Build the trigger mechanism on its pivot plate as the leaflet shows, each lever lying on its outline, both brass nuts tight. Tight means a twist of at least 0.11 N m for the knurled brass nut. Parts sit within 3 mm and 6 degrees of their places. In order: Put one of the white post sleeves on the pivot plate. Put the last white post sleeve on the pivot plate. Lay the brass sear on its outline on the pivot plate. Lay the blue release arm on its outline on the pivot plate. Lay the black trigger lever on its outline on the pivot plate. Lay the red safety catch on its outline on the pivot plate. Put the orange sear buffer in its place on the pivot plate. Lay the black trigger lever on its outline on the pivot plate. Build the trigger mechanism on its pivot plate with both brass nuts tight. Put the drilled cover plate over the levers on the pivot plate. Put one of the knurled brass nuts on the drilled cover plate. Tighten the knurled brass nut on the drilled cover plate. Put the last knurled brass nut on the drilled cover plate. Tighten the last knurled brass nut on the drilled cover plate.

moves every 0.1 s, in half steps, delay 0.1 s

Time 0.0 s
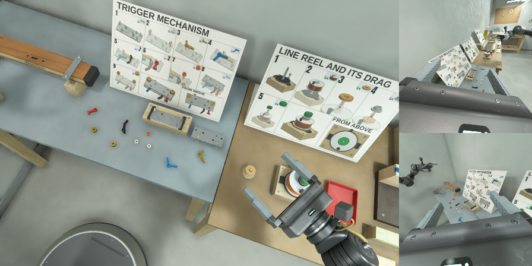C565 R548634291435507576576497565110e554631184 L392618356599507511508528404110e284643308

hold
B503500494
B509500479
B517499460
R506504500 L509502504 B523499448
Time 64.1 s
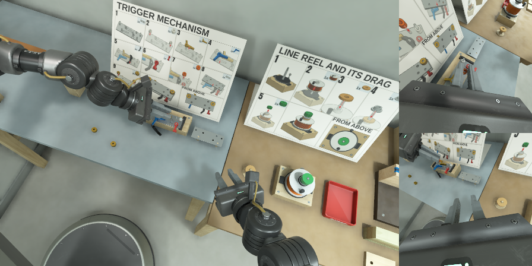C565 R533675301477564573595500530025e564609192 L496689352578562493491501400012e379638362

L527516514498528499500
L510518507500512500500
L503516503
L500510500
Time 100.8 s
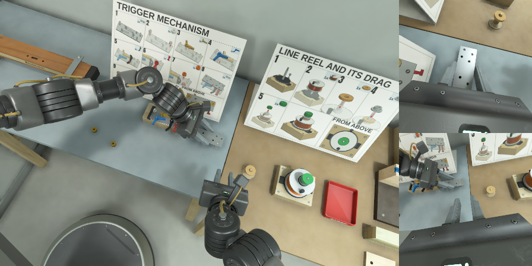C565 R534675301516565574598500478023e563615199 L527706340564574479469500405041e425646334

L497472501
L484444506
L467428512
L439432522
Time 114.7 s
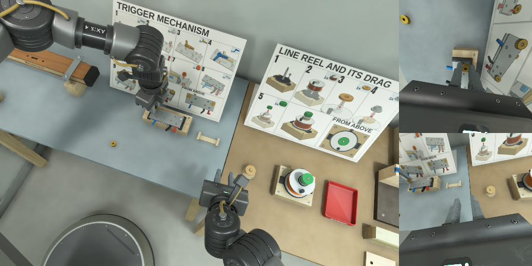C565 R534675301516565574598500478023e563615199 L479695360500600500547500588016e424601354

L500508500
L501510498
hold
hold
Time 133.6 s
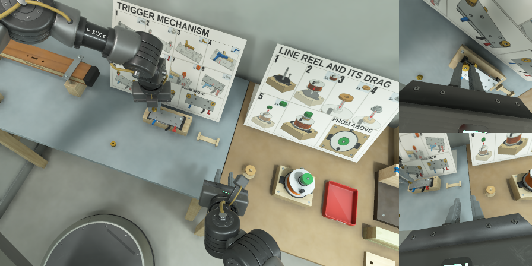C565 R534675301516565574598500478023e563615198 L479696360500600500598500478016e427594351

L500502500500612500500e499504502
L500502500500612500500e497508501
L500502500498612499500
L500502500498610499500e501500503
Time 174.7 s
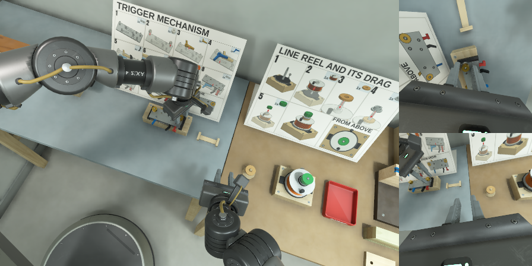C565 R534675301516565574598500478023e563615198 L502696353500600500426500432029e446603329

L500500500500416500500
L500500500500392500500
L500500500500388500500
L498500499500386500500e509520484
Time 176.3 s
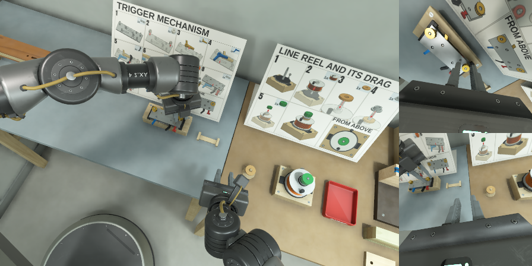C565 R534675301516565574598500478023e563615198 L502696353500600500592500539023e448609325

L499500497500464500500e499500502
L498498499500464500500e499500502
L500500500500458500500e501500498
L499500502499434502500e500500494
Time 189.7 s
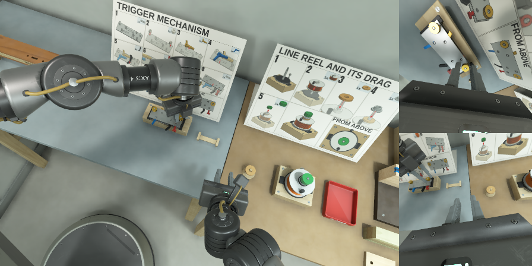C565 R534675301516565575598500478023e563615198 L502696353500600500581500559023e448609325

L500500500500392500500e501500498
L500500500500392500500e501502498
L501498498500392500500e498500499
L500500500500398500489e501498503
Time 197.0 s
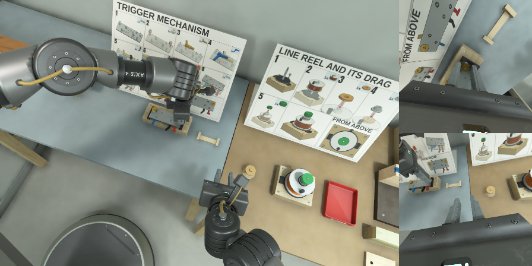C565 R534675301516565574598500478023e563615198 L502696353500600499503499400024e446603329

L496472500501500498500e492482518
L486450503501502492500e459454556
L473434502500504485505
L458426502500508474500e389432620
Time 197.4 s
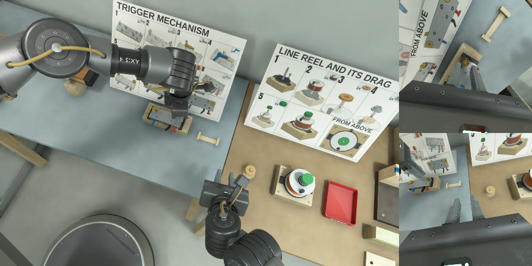C565 R534675300516565575598500478023e563615198 L500688353505600500502500400024e439595339

L447430502499510467500e360454626
L443434502498510462497
L444442500497510462500
L442448497497510462500
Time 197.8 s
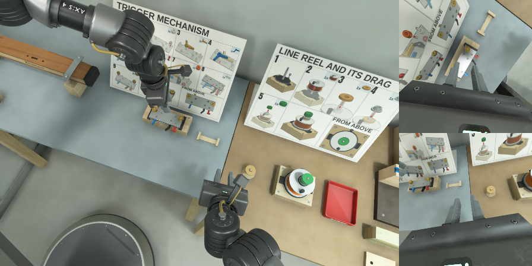C565 R534675301516565574598500479023e563615198 L489675353529596499495501400026e411587361

L442454499495510461500
L442456499494510463500
L439458500494510463500
L439458500494510463500
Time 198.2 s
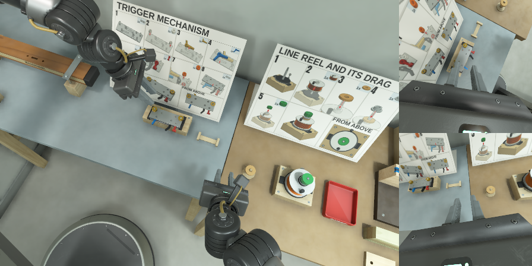C565 R534675301516565575598500479023e563615198 L477665353553585494488500401026e382588371

L441458501494510463500
L445462501493510465500
L452466499494510469500
L465476500494508478500
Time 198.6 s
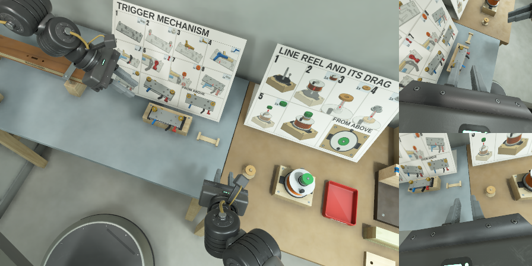C565 R534675301516565575598500479023e563615198 L465657353572568486481500402026e357594372

L478484500495504485500
L491492501
hold
hold
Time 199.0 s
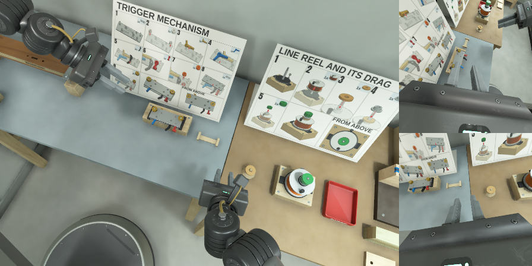C565 R534675301516565574598500478023e563615198 L463655353575564484480500402026e350596371

hold
hold
hold
hold
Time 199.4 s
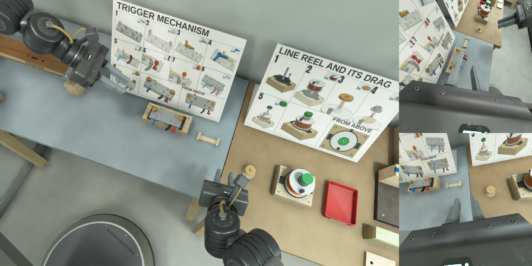C565 R534675301516565574598500478023e563615198 L463655354575564484480500402026e350596371

hold
hold
hold
L498500499
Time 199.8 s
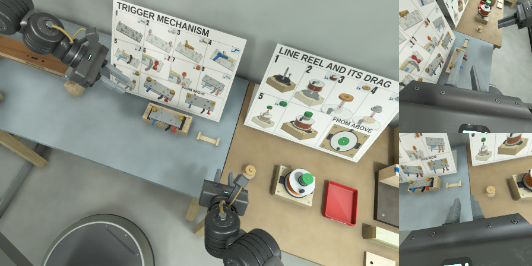C565 R534675301516565574598500478023e563615198 L463655353575564484480499402026e350596371

done
